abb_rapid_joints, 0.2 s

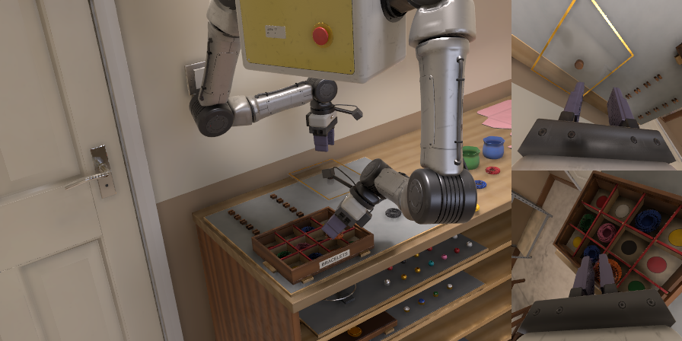R joints -26 15 -45 104 38 -75 107, 17 16 89, -47 53 -70, 87 40 -27, 12. L joints -4 28 -26 112 23 -95 -45, 329 234 150, 0 0 -100, -98 -21 0, 40. Torso joints 603. Base. Camera -1022 -697 864, 67 60 -43, 63 -77 -11
T_ROB_R: MoveAbsJ [-26.4,14.8,-44.6,104.3,37.9,-75.0,107.2], vmax, fine, tool0;
T_ROB_R: g_MoveTo 12.4;
T_ROB_L: MoveAbsJ [-3.6,28.1,-25.8,112.0,23.5,-95.2,-45.4], vmax, fine, tool0;
T_ROB_L: g_MoveTo 40.0;
Set_torso [602.6];
Set_base [0.0,0.0,0.0];

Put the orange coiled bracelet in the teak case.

T_ROB_R: MoveAbsJ [-25.7,14.2,-44.5,100.9,38.6,-73.2,105.4], vmax, fine, tool0;
T_ROB_R: g_MoveTo 6.6;
Set_base [-0.1,0.1,0.0];
